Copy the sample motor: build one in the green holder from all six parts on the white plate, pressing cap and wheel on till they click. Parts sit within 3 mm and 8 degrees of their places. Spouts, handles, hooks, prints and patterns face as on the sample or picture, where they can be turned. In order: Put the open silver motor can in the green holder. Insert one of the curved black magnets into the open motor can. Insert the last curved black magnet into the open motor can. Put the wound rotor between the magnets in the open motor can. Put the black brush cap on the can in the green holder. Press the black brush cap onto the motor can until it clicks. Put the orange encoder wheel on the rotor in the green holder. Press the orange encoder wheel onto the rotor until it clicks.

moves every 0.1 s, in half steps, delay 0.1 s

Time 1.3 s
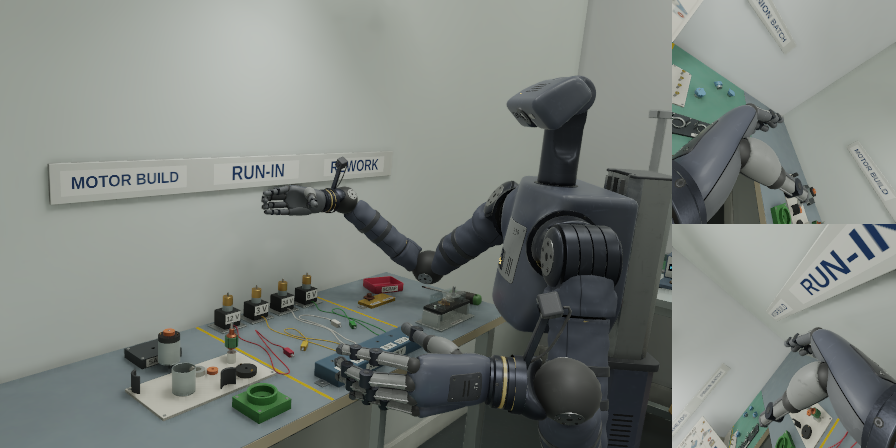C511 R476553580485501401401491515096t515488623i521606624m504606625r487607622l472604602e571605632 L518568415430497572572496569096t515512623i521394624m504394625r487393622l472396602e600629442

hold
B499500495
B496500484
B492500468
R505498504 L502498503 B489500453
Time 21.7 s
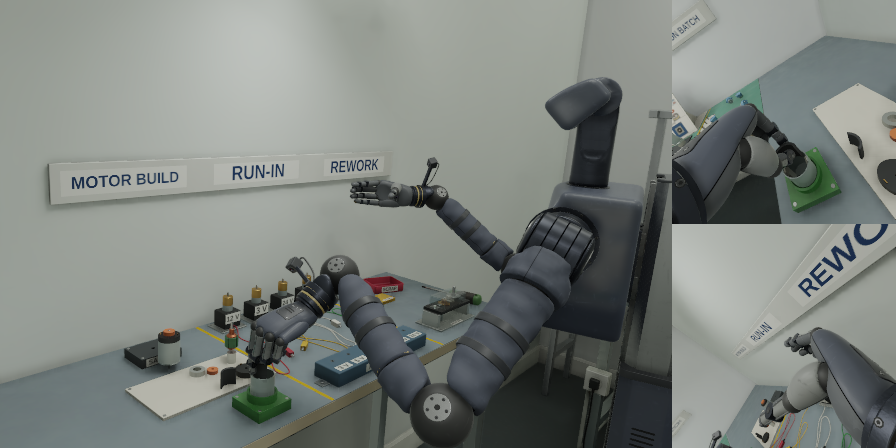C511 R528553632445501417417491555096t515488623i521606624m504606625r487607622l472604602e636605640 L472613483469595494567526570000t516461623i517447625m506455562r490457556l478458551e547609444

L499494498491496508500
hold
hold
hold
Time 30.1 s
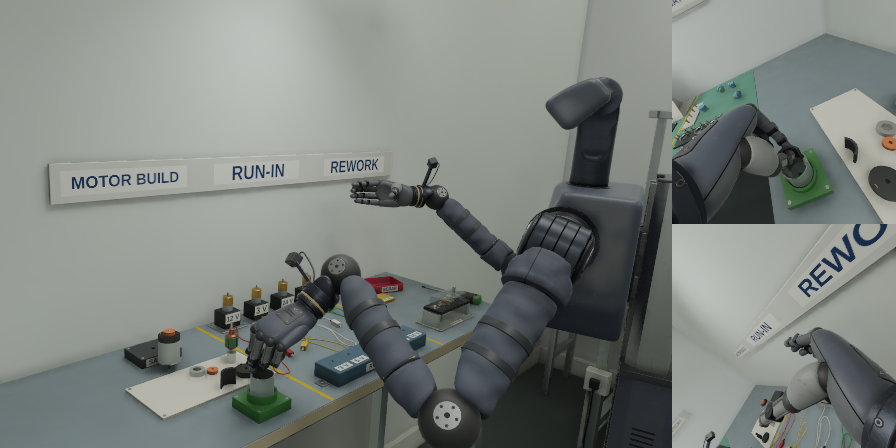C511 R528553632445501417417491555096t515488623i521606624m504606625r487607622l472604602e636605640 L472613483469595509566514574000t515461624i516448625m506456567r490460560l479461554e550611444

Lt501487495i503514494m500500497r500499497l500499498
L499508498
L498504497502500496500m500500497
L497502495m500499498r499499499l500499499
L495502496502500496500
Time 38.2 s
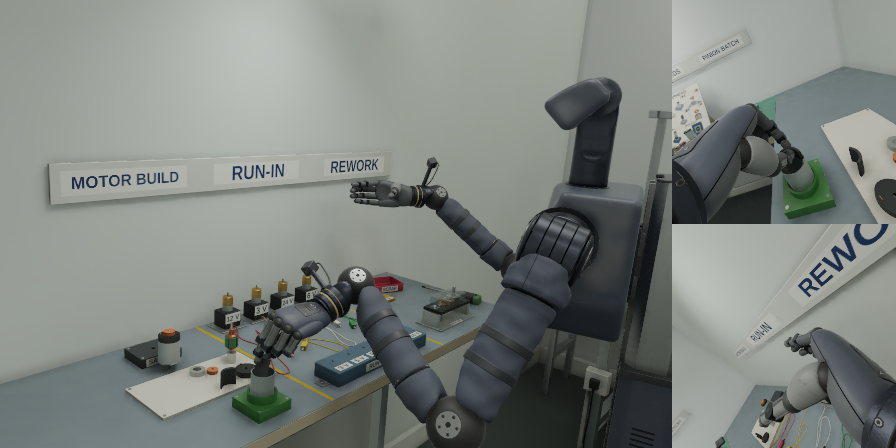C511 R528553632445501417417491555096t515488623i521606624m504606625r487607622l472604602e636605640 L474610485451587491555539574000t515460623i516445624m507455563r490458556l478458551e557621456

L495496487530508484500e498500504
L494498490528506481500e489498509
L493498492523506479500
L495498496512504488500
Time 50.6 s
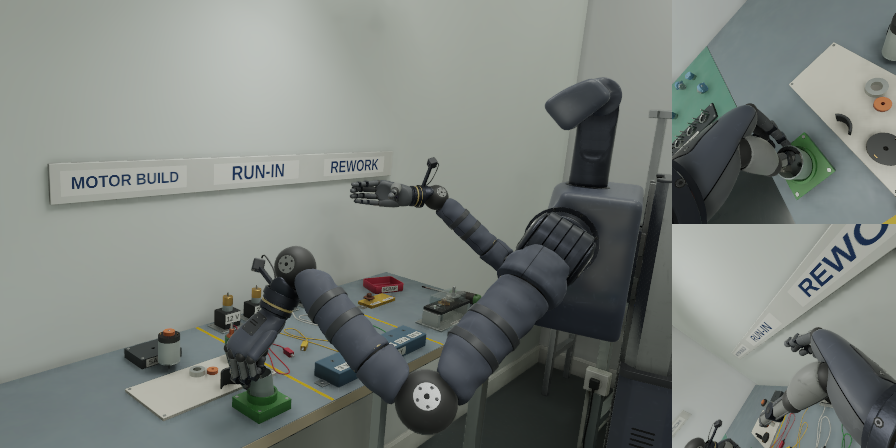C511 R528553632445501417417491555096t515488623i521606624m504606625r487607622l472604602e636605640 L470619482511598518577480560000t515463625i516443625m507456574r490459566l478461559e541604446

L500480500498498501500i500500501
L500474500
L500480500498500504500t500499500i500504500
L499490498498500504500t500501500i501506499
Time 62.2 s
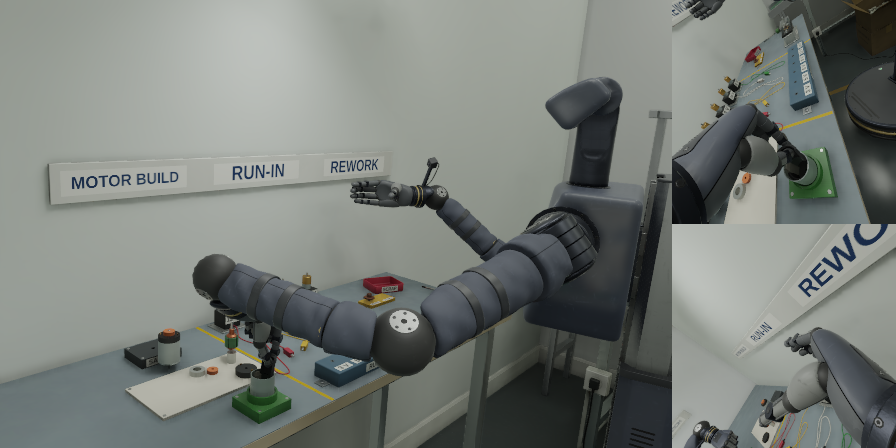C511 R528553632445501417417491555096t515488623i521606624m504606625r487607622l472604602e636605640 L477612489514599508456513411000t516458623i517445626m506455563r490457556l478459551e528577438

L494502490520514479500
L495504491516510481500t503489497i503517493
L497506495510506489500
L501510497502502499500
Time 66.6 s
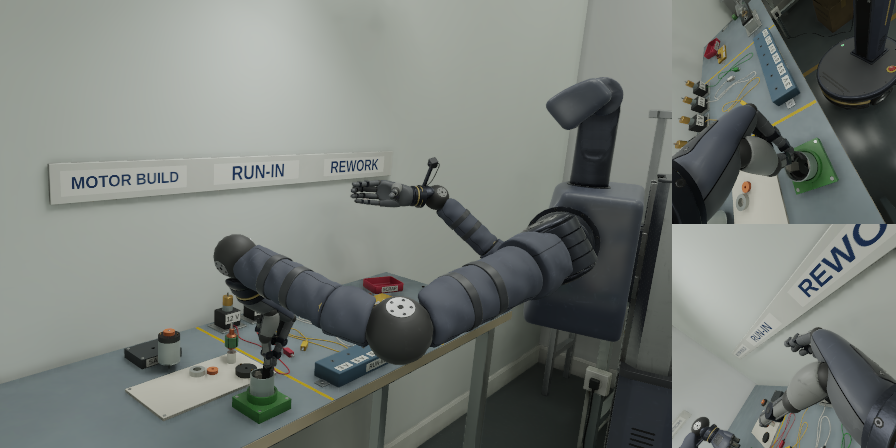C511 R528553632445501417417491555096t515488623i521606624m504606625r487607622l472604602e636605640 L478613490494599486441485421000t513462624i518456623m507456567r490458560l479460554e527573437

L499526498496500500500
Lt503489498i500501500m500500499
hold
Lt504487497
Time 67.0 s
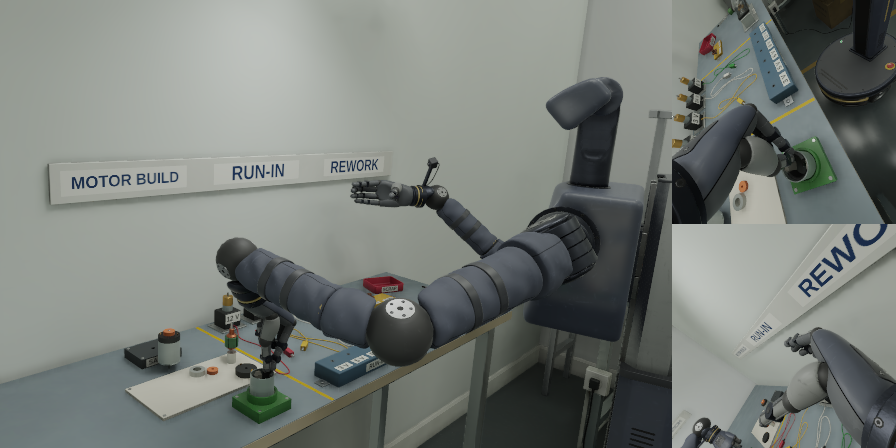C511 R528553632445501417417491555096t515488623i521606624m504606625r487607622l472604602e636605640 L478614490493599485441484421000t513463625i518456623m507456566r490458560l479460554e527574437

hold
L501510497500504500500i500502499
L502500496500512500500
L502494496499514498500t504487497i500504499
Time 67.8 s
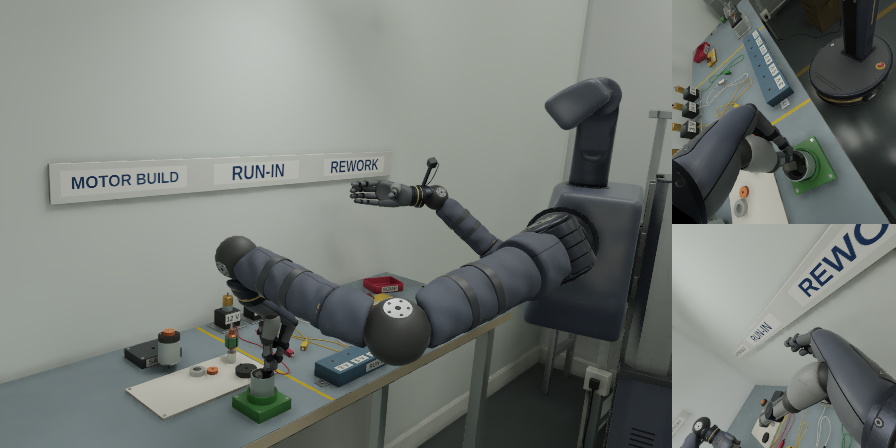C511 R528553632445501417417491555096t515488623i521606624m504606625r487607622l472604602e636605640 L478614490492599485436484425000t512460625i518453624m507456567r490459560l479459554e527573438

L500522500m500501500r499500500
L499526498m500500499l500500499
L498528497r500500499
L495534496501502497500m500499499
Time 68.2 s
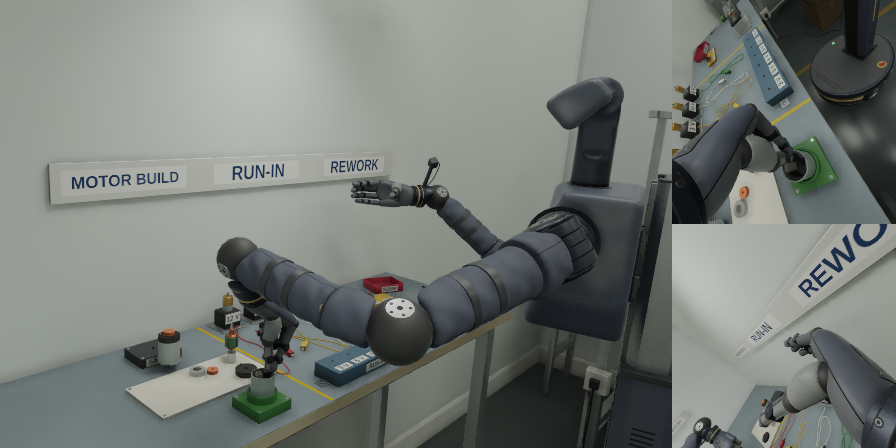C511 R529553632445501417417491555096t515488623i521606624m504606625r487607622l472604602e636605640 L479615490492599485436483425000t511462626i518455624m507457567r490459560l478459554e527574438

L495538496
L494542494501500495500
L494546494
L493548492500500493500
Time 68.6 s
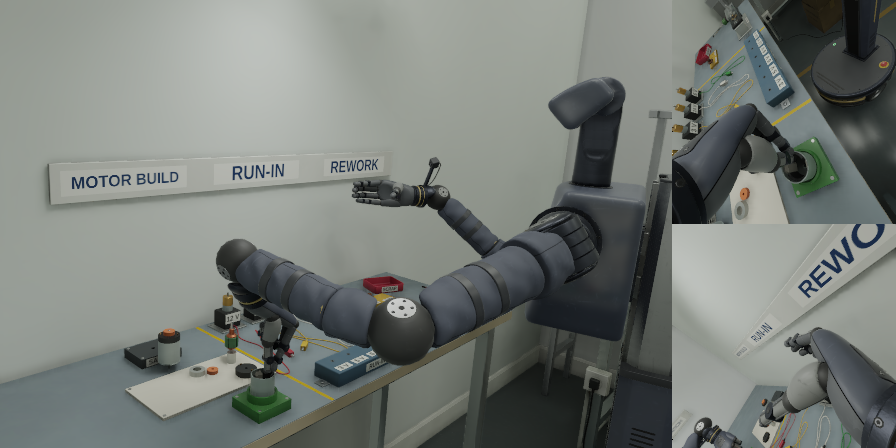C511 R529553633445500417417491555096t515488623i521606624m504606625r487607622l472604602e636605640 L479615490492599488436486425000t511464626i518457623m507456566r490459560l478459554e527574438

L493548492
hold
hold
L495522491496508498500
L498500492496516500500t503488497i500502499
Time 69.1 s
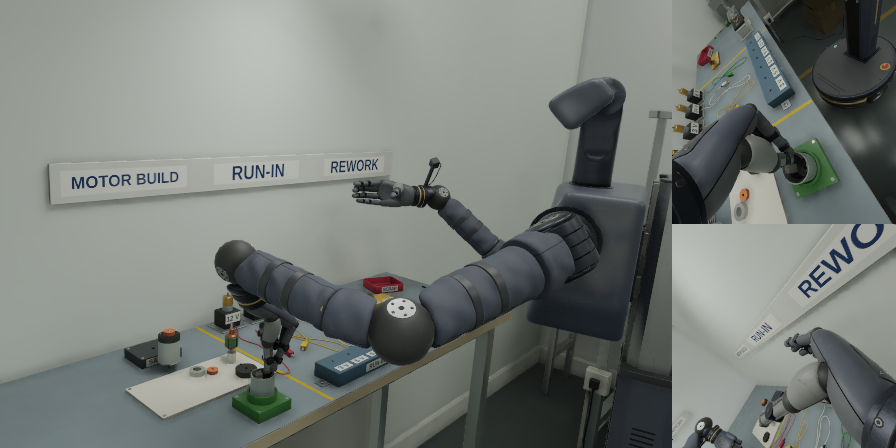C511 R529553633445500417417491555096t515488623i521606624m504606625r487607622l472604602e636605640 L479615490493599488435486425000t511464626i518457623m507456566r490459560l478459554e526574439

L500492496t501497499i500502499
L503490498498504501500t501503500i500498500m500500501r500500501l500500501
Lt503507500i499491501m500501504r500501503l500501502
L503498501498500501500t505493499i499495502m500501508r500501506l500501506
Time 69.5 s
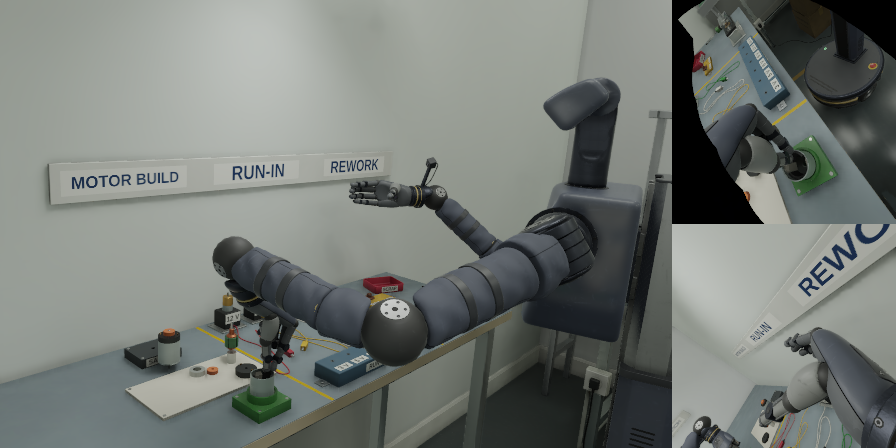C511 R528553632445501417417491555096t515488623i521606624m504606625r487607622l472604602e636605640 L479613489492599486430484430000t510464625i518453624m507456567r490459560l478460554e526574438

L500504500t504490498i500500501m500500506l501501504
L498506501t502485497i501508498m500500501r500500501l501500501
L500504500t502487496i502511496m500500497r500500497l501500497
Lt501494498i501505498
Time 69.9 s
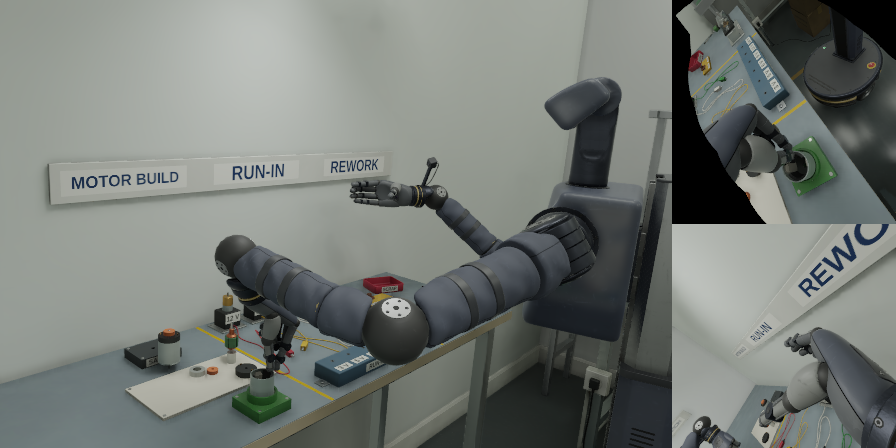C511 R528553632445501417417491555096t515488623i521606624m504606625r487607622l472604602e636605640 L479614489492599485430484430000t514459625i517448626m507457573r490460565l479461558e526574439

Lm500500497r500500497l500500498
Lt501495498m500500497l500499498
Lr499499498
Lt501496499i501505499
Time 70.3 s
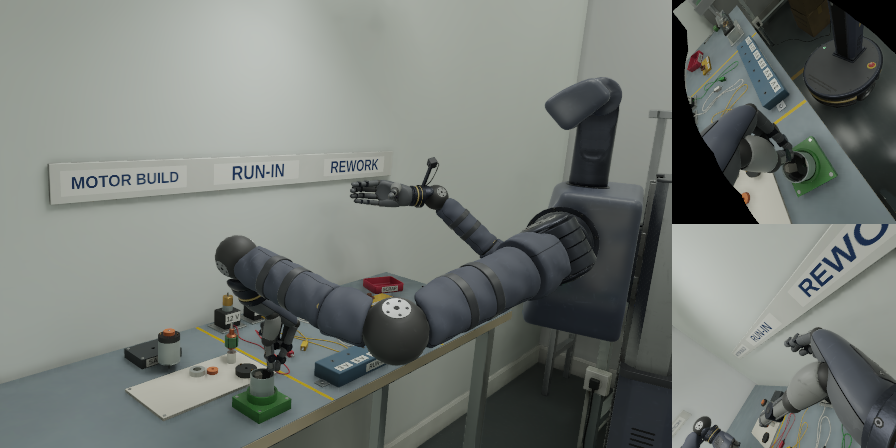C511 R528553632445501417417491555096t515488623i521606624m504606625r487607622l472604602e636605640 L479614489492599485430484430000t514458624i517448626m507457569r490460561l479460555e526574438

Li501504499
L502502499500504500500t501498499i500502499m500500501r500500501l500500501
L502504499500508500500t501502499i500498500m500500504r500501503l501501503
L503508501t501504499i499493500m500500506r500502504
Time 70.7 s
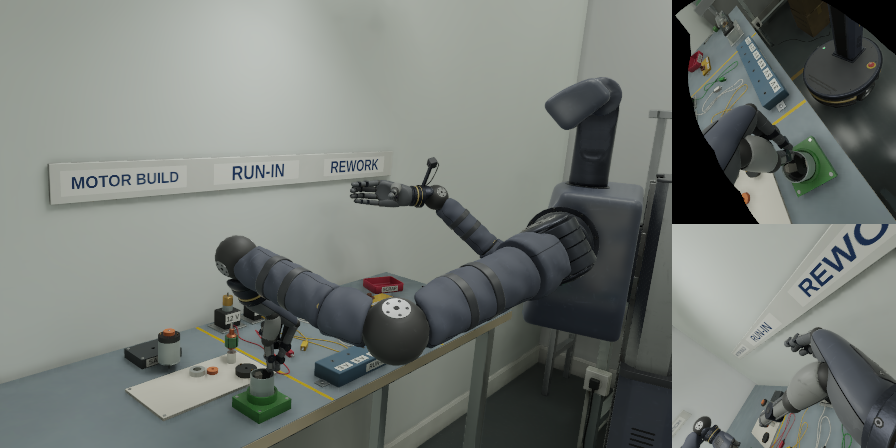C511 R528553632445501417417491555096t515488623i521606624m504606625r487607622l472604602e636605640 L479614489491599486429484432000t514460625i517449625m507457568r490459561l479460555e526574439

L503510501i499492501l500502503
L500512500i499495500r500500502l500500502
L499516498t500500501i500502500r500499502l500500502
L499518498t500501500e501498497
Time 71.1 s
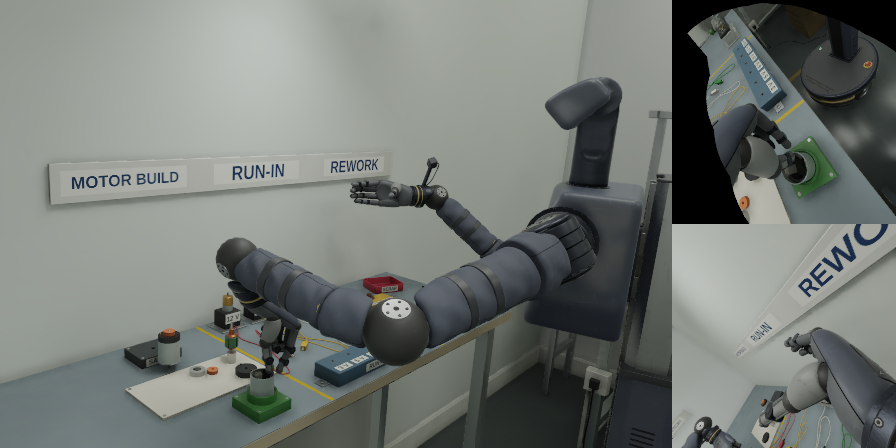C511 R528553632445501417417491555096t515488623i521606624m504606625r487607622l472604602e636605640 L479616489491599486428484433000t515464624i516442626m507457574r490461565l479461559e526574439

L499514498t501495499i501506498m500500499r500499500l501500500
L499508498502500499500t501491497i501508496m500500497r500500497l501500497
L499508498503500498500t502490497i501508496r500500497
L497508499502500496500t502489497i501508497m500500497r500500497
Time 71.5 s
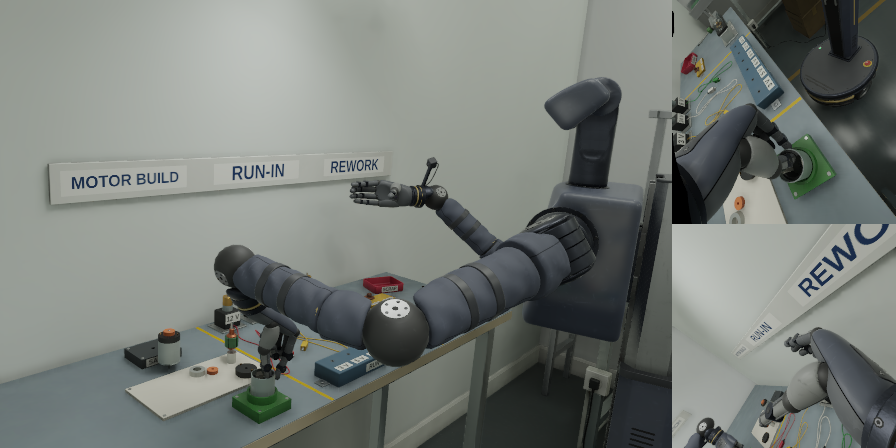C511 R528553632445501417417491555096t515488623i521606624m504606625r487607622l472604602e636605640 L479618489492599486428485432000t514464624i517448624m507457572r490460564l479461558e526574439

L496510498502500496500m500500497r500500497l500500497
L497512499i501507498m500500497
L499514498m500500497r500500497
Lm500500497r500499497l500499498
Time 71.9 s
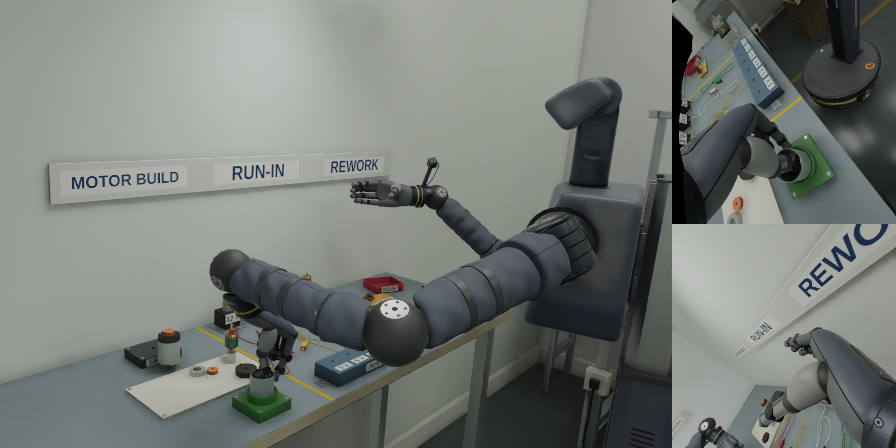C511 R528553632445501417417491555096t515488623i521606624m504606625r487607622l472604602e636605640 L478620489493599488428487432000t514464624i517448625m507457568r490460561l479461554e526575439

hold
Lm500500497r500499498l500499498
hold
hold
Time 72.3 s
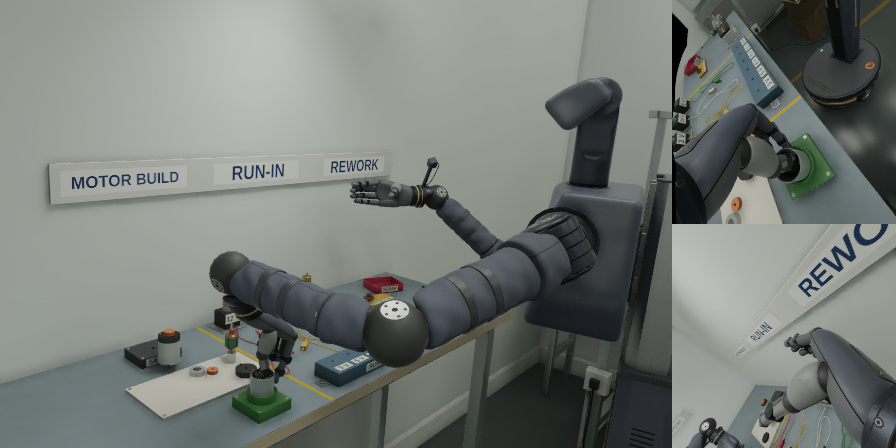C511 R528553632445501417417491555096t515488623i521606624m504606625r487607622l472604602e636605640 L478620489493599488428487432000t514464624i517448625m507456565r490459558l478460552e526575439

Lm500499498r500499499l500499499
hold
hold
Lr499499499
hold
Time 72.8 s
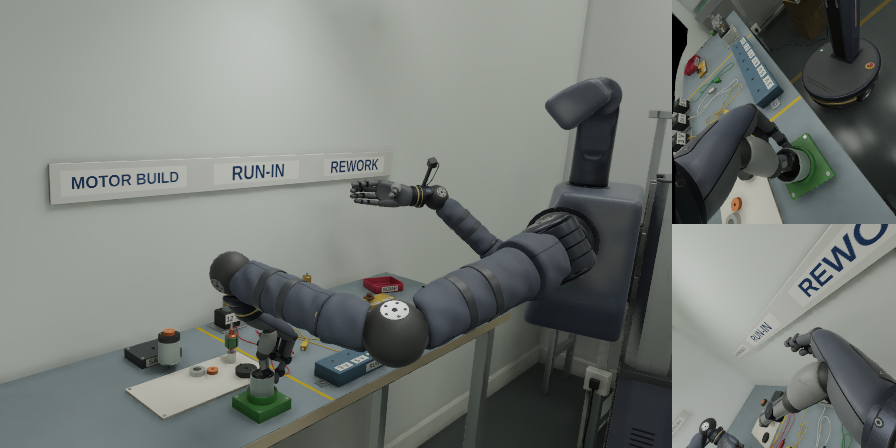C511 R528553632445501417417491555096t515488623i521606624m504606625r487607622l472604602e636605640 L478620489493599488428487432000t514464624i517448625m507455563r490458556l478459551e526575439

hold
hold
hold
hold
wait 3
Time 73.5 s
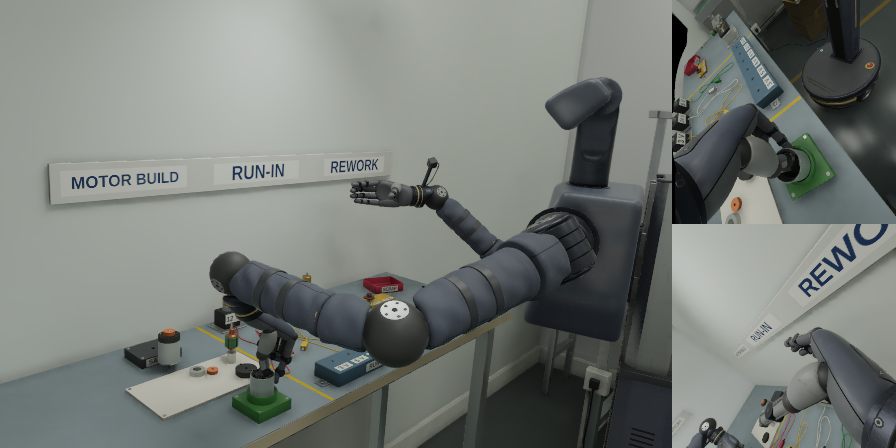C511 R528553632445501417417491555096t515488623i521606624m504606625r487607622l472604602e636605640 L478620489493599488428487432000t514463624i517448625m507455563r490457556l478459551e526575439

hold
hold
hold
hold
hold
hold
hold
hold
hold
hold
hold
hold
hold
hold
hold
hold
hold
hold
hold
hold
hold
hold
Lt502489497i501506498r500499500
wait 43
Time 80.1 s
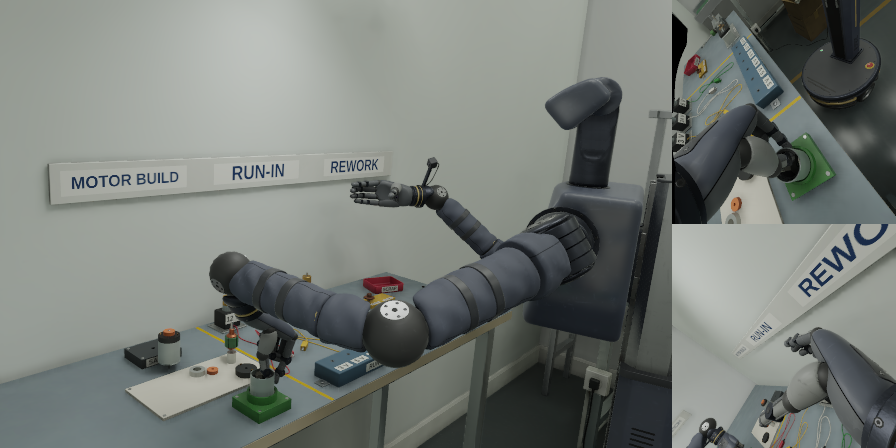C511 R528553632445501417417491555096t515488623i521606624m504606625r487607622l472604602e636605640 L478620489493599488428487432000t514463624i517447625m507455563r490457556l478459551e526575439

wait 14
L500502500496500498500
L498498501495496496500
L497498502495484496500
L496500505499474498500
L496500505500470500500
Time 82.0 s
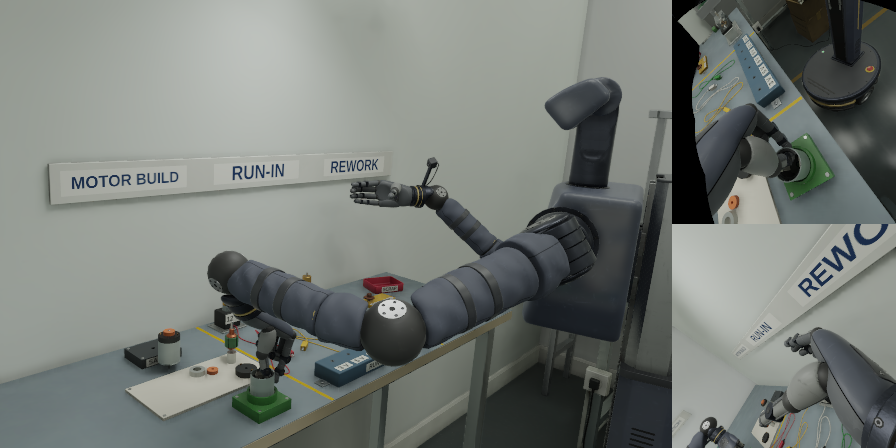C511 R528553632445501417417491555096t515488623i521606624m504606625r487607622l472604602e636605640 L478620489497599485433487427000t514463624i516447625m507455563r490457556l478459551e526575440

L495500503500468500500
L495500503500468500500
L495500503500470500500
L497500502500482500500
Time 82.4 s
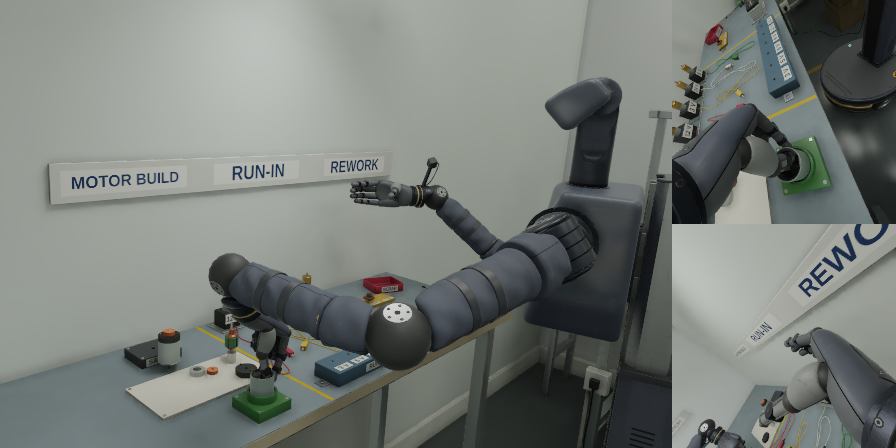C511 R528553632445501417417491555096t515488623i521606624m504606625r487607622l472604602e636605640 L477620490501599485452487413000t514463624i516447625m507455563r490457556l478459551e528575437

L500500500501494502500
L500500500
L500500500500500500500
Lt502492497i501505498
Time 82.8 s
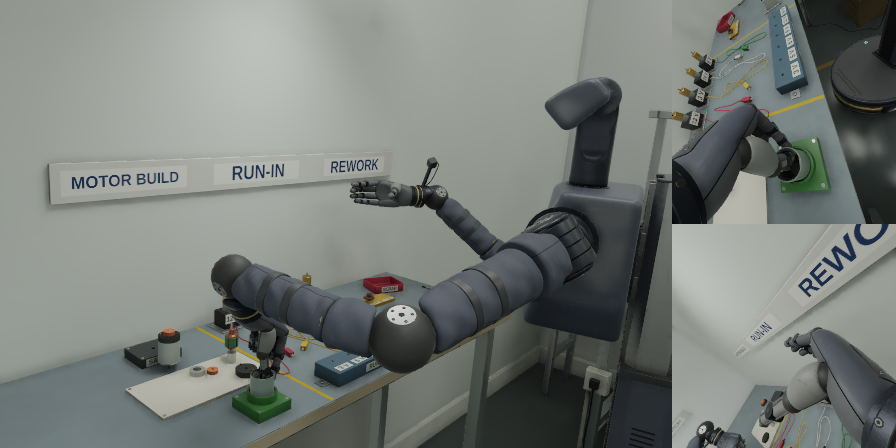C511 R528553632445501417417491555096t515488623i521606624m504606625r487607622l472604602e636605640 L477620490501599485457487411000t514463624i516447625m507455563r490457556l478459551e528575436

Lt500497499i500502499
Lt500501500i500499500
Lt500502500i500498500
L500498500i500499500
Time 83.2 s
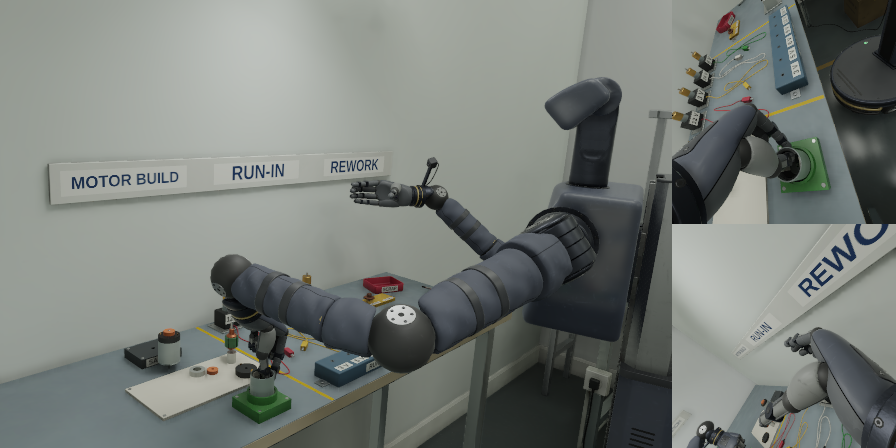C511 R528553632445501417417491555096t515488623i521606624m504606625r487607622l472604602e636605640 L477620490502599485457487411000t514464624i516446625m507455563r490457556l478459551e528575436

L502490499500506500500
L502480499500512500500
L503476501498516501500
L505476501497516502500t501496500i500503500m499501512r500503510l501502509
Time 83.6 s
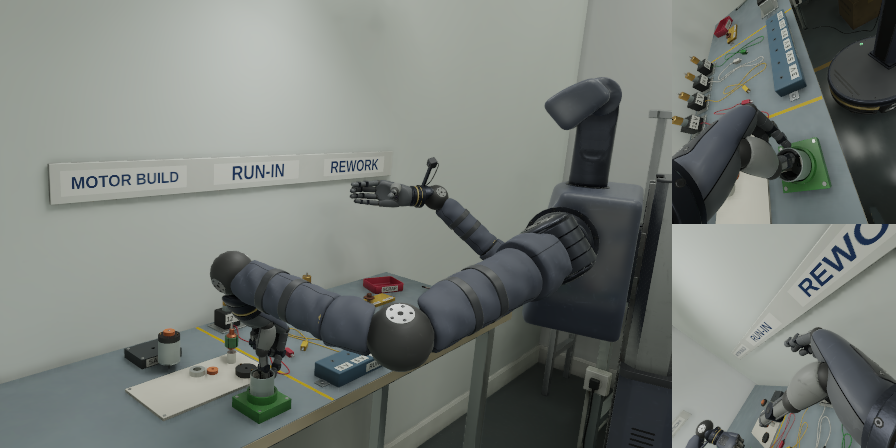C511 R528553632445501417417491555096t515488623i521606624m504606625r487607622l472604602e636605640 L477617490500599485452487413000t514465624i516445625m507455563r490457556l478459551e527574437

L505482501495512503500t501495500i500504500
L504490502495508503500i500504500m500500509
L503498501498506501500t501496500l500500502
L503500501500502500500t500496500
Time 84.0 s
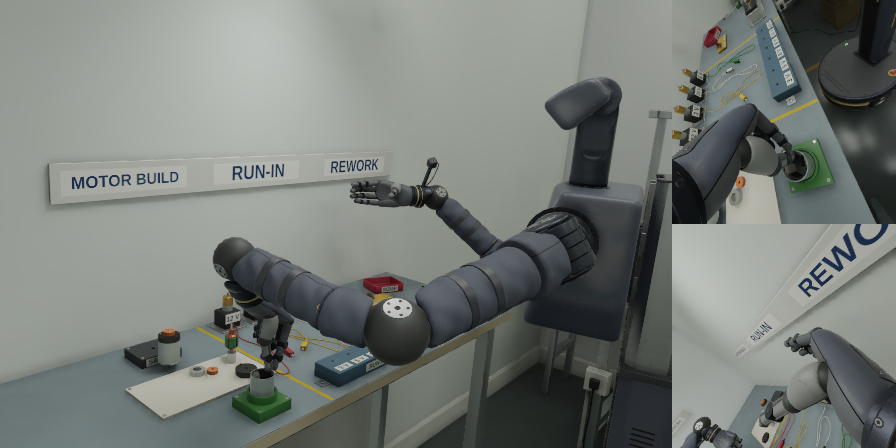C511 R528553632445501417417491555096t515488623i521606624m504606625r487607622l472604602e636605640 L478614490497598482445483418000t515461624i516448626m506456574r490460566l479461560e526573438

Lt501498499i501504499
L500500500t501493498i502509497m500500498r500499498l500500498
Lt501496498i501506498m500500497r500500497
Lm500500497r500500497l501500497
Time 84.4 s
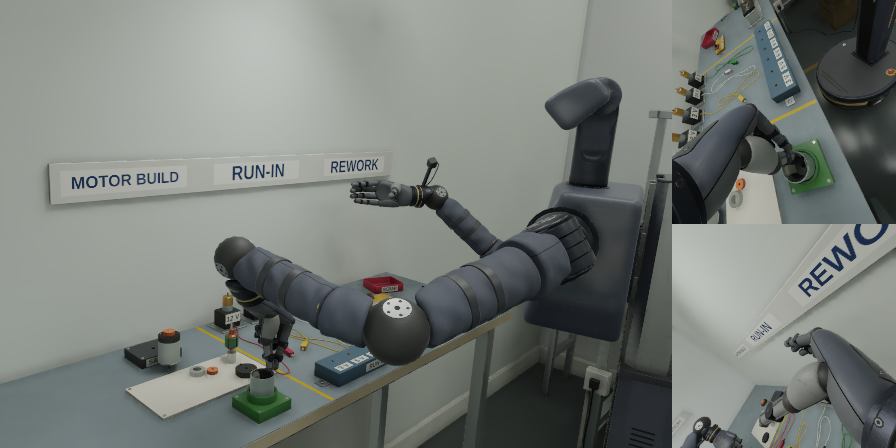C511 R528553632445501417417491555096t515488623i521606624m504606625r487607622l472604602e636605640 L478614490497598482444484418000t515460624i517449625m506456573r490460565l478461559e526574438

Lm500500497r500500497
L500504500500496500500m500500497l500499498
L500510500500494500500r500499498l500499498
L500512500500496500500
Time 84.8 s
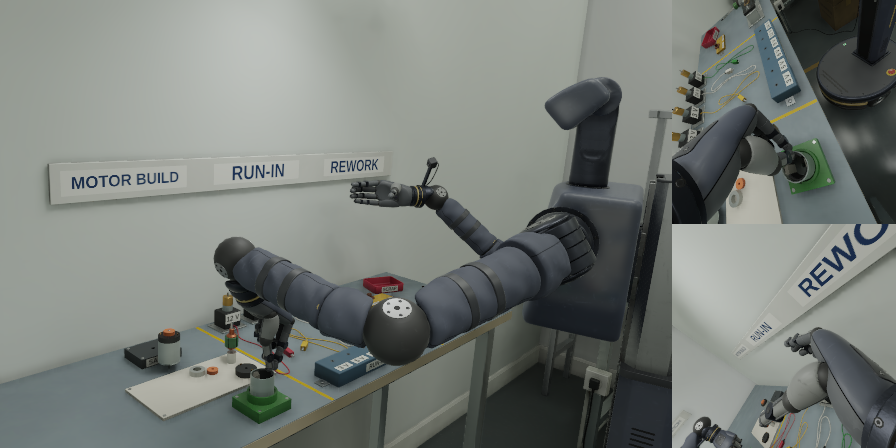C511 R528553632445501417417491555096t515488623i521606624m504606625r487607622l472604602e636605640 L478615490497598482446484417000t515460624i517450625m506456569r490460562l479460556e527574438

L500514500500498500500t501495499i501505498
L500518500t500494499i501506498m500500499r500499499
L499522498l500500499
L498526497501500497500t501493498i501505498m500500498r500499499
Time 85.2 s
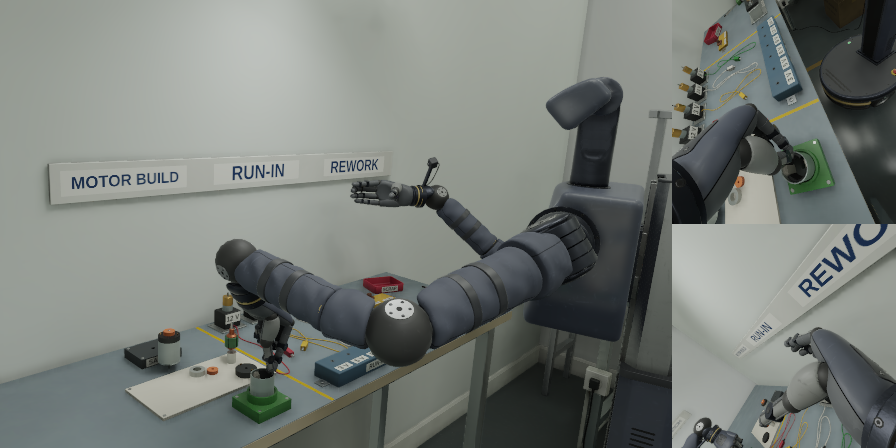C511 R528553632445501417417491555096t515488623i521606624m504606625r487607622l472604602e636605640 L478615491497598482447483417000t515459624i517453624m507456568r490459560l479460555e527574438

L498530497t501494498r500500499
L495534496502500496500
L495538496
L495506499500500500500
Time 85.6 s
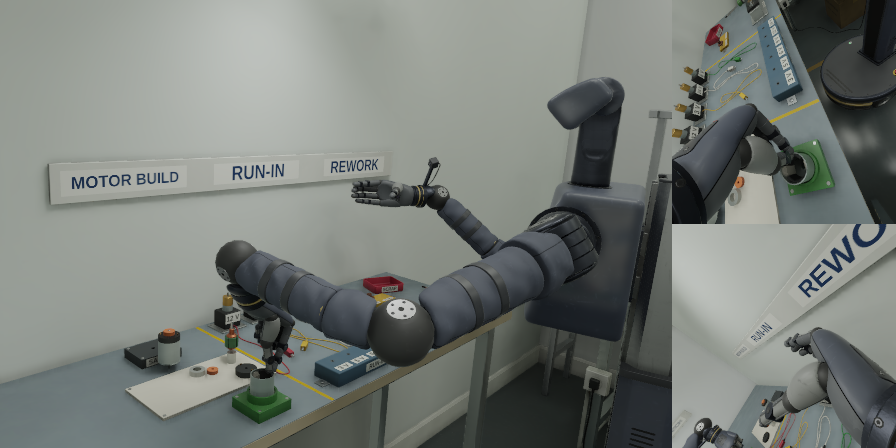C511 R529553632445500417417491555096t515488623i521606624m504606625r487607622l472604602e636605640 L478615491497599484448485416000t513460624i518456623m507456567r490458560l478460554e527574438

L493504497501500497500
hold
hold
R500500500 Lt504491497i500503499r500500499l500500499
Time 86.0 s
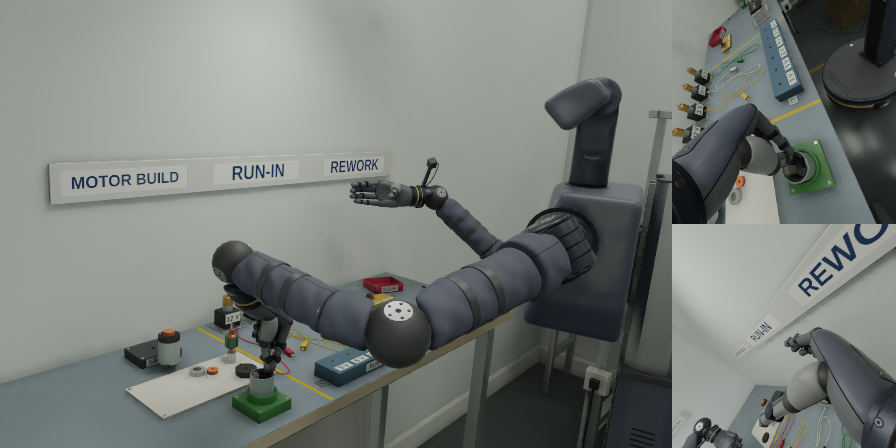C511 R528553632445501417417491555096t515488623i521606624m504606625r487607622l472604602e636605640 L478615491498599485448486416000t511461624i518455623m507456567r490458559l478460554e527574438

Lt505492498i500502500
Lt505492498i500501500
L501504497499502498500t505495499i499496501m500500504r500500502l501501502
L502498499497502499500t504500500i499492502m500500506r500500504l501501504
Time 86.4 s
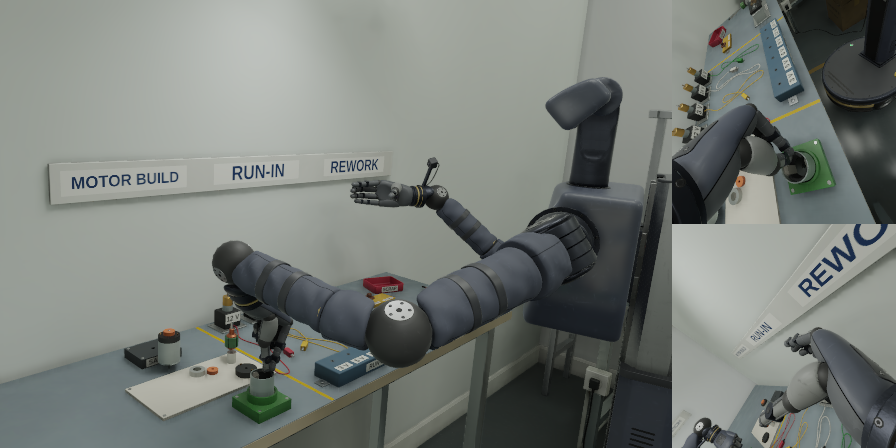C511 R528553632445501417417491555096t515488623i521606624m504606625r487607622l472604602e636605640 L478615491499599485448486416000t510462624i518456623m507456567r490459559l478460553e527574438

L501496502t505502500i498487502m500500506l500500503
L501498502497500502500t505500500i498488503r500499503l500500503
Lt504499500i499493501m500500502r500500502
Lr500500502l501501502
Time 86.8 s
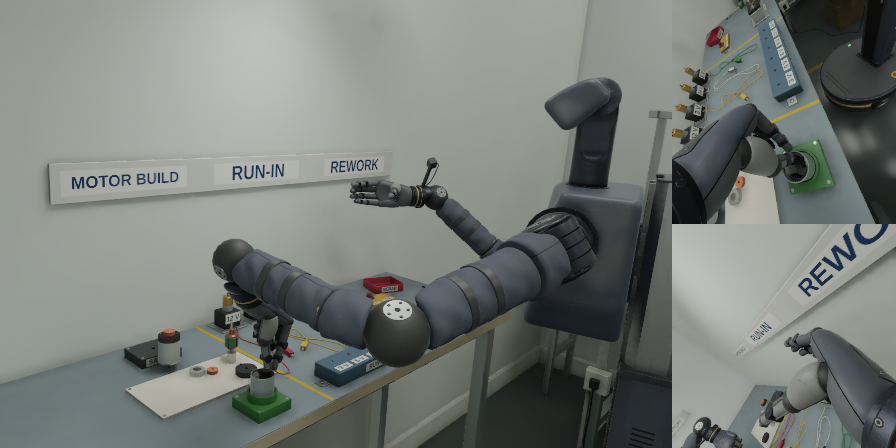C511 R528553632445501417417491555096t515488623i521606624m504606625r487607622l472604602e636605640 L478615491498598482447484417000t514463624i516445626m507456573r490458563l478460557e527574438

L500502500
Lr500501501l500500501
Lr500501501
hold
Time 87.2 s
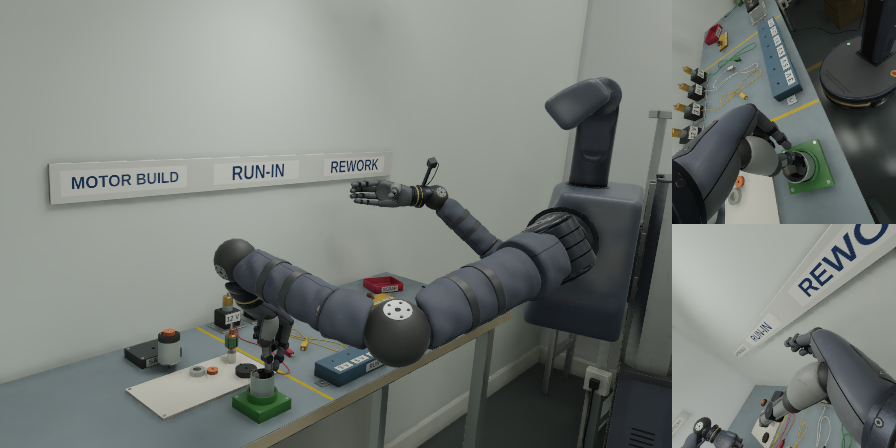C511 R528553632445501417417491555096t515488623i521606624m504606625r487607622l472604602e636605640 L478615491498598482447484417000t515462624i516445626m507456574r490459565l478461559e527574438

Lr500501501
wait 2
L500502500498500501500
L502506499
L502508499
L500510500t500499500i500501500
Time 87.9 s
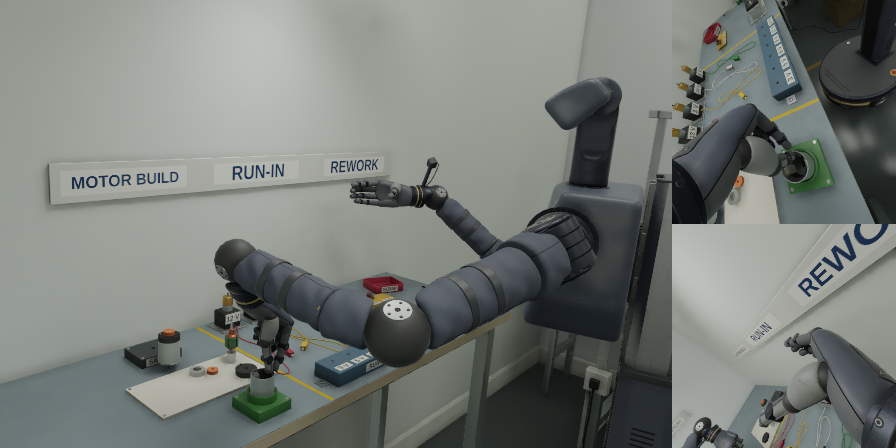C511 R528553632445501417417491555096t515488623i521606624m504606625r487607622l472604602e636605640 L478615490497598482447483417000t515462624i516445626m507456574r490460566l478461559e527574438

L500510500i500503499
L500508500t501493498i501506498m500500498r500499498l501500499
L500508500t501491497i501507497m500500497r500500497l501500497
Li501506498m500500497r500500497
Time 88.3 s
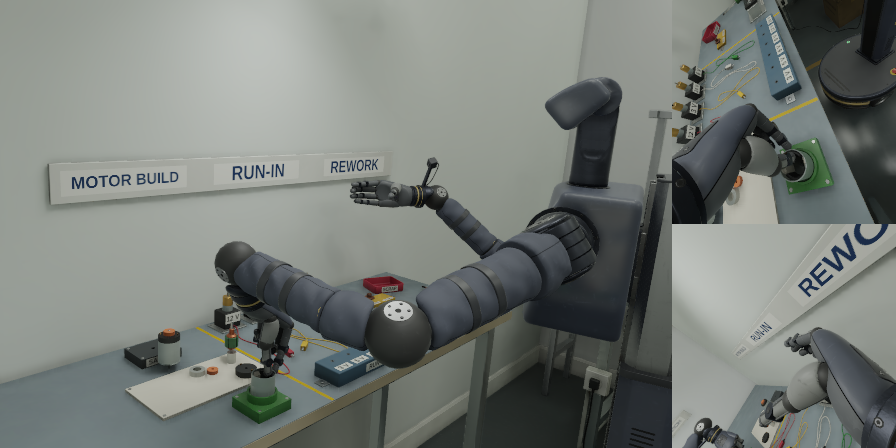C511 R528553632445501417417491555096t515488623i521606624m504606625r487607622l472604602e636605640 L478616490497598482447483417000t514463625i516447625m507456573r490460565l479461559e527574438

Lm500500497r500500497l500500497
Lm500500497r500500497l500500498
L500506500t502492498m500500497r500500497l500500498
Lm500500497r500500497l500499498
